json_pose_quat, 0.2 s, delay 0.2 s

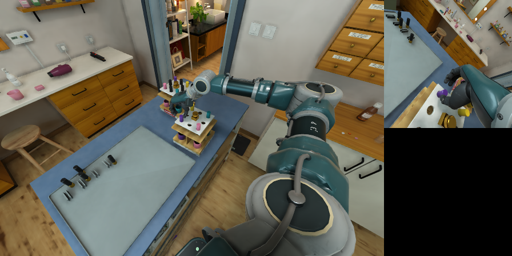R 578 -334 231, 2 -1 -100, 89 46 2, 31, tips 15 24 125, 24 69 125, 6 70 126, -10 41 64, -22 39 58. Base. Head -39 48. Camera 157 -56 714, 50 -42 -76, -63 -78 2
{"arm": {"position": [0.578, -0.334, 0.231], "rotation": [0.012, 0.519, 0.855, 0.003], "gripper": 0.031, "thumb": [0.015, 0.024, 0.125], "index": [0.024, 0.069, 0.125], "middle": [0.006, 0.070, 0.126], "ring": [-0.010, 0.041, 0.064], "little": [-0.022, 0.039, 0.058]}, "base": [0.000, 0.000, 0.000], "head": [-0.683, 0.837]}

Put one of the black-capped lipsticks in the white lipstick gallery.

{"arm": {"position": [0.601, -0.262, 0.235], "rotation": [0.011, 0.595, 0.803, -0.001], "ring": [-0.010, 0.040, 0.066], "little": [-0.022, 0.039, 0.060]}}
